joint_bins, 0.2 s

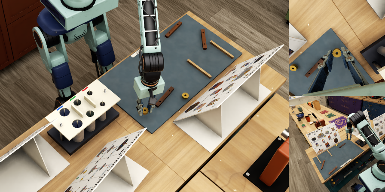R joints -15 49 -36 85 32 57 -13, 595 -76 67, 0 0 -100, -27 -96 0, 27. Torso joints 406. Base. Camera 1296 -801 1539, -41 42 -81, 62 78 9

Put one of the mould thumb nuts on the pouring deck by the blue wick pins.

128 127 128 127 127 130 129 39 128 128 128 128
